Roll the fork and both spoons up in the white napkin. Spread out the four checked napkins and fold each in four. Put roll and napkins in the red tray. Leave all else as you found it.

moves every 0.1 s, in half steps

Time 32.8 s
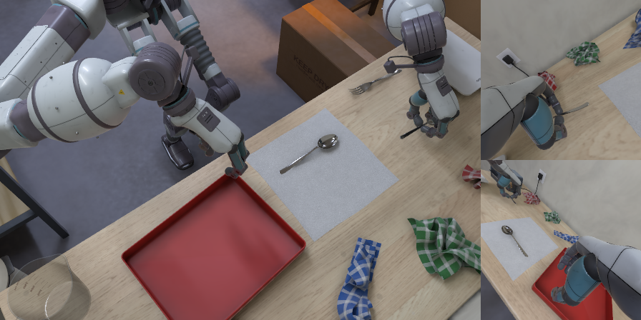C561 R487699362500600500583500444044t522526653i530590655m506590654e358688373 L613726401500600500436499577000t524454633i528433636m508445581e610709530

hold
hold
L484498497
L468496495e499496490
L453496492500498500500e499496486
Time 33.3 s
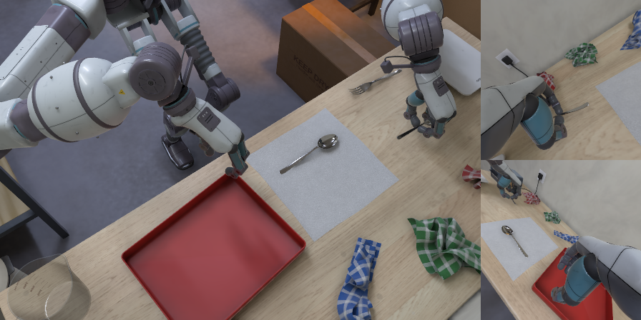C561 R487699362500600500583500444044t522526653i530590655m506590654e358688373 L610725401499600500436499577000t524454633i528433636m508445581e609709529

L446496493
L439498490
L437496490500498500500
L429496489500496500500
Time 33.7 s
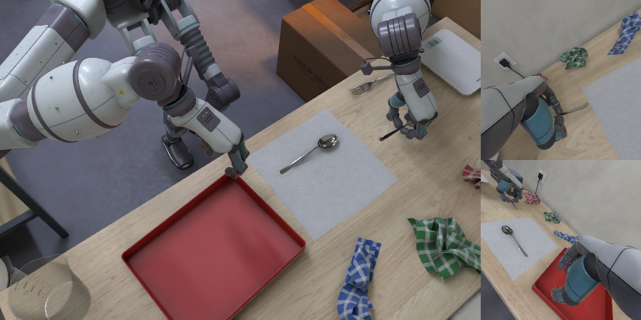C561 R487699362500600500583500444044t522526653i530590655m506590654e358688373 L600725399500600500435500576000t524454633i528433636m508445581e609710525

L425496489
L425496487502498500500
L423496487502498500500e490500455
L425496487e488498455
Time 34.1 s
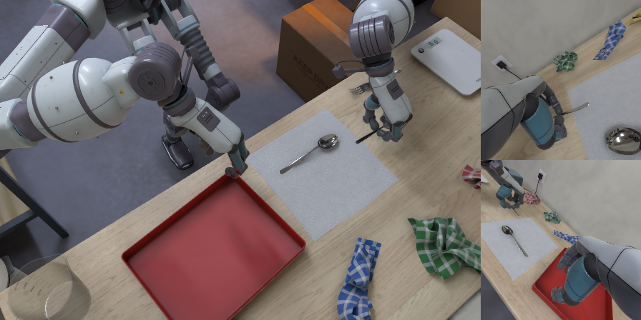C561 R487699362500600500583500444044t522526653i530590655m506590654e358688373 L582724397500600500433500575000t524454633i528433636m508445581e606711516

L427496489500496500500e486502455
L429498489e484506452
L431500489502498500500e484506452
L439498490502498500500e484504454
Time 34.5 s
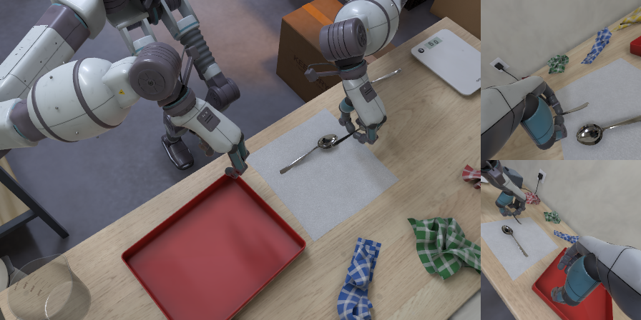C561 R487699362500600500583500444044t522526653i530590655m506590654e358688373 L569723395500600500432500573000t524454633i528433636m508445581e603712507

L443498491500498500500e486500460
L447502491500498500500e491486467
L449506491500498500500e497472472
L451510491500496500500t502497499i500503498m500499500e500462474
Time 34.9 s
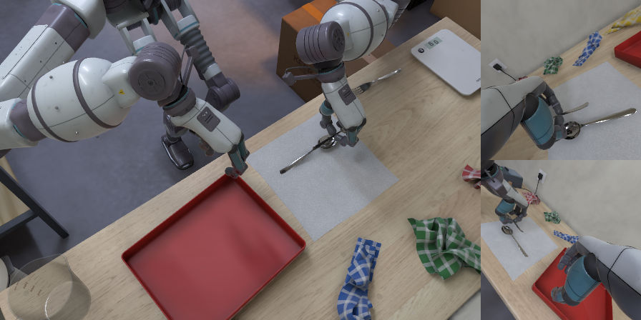C561 R487699362500600500583500444044t522526653i530590655m506590654e358688373 L555724393500600500431500572000t524454633i528433636m508445581e601710499

L453514490e498466474
L461514492e494484477
L468516495502498502500e492502481
L482516498
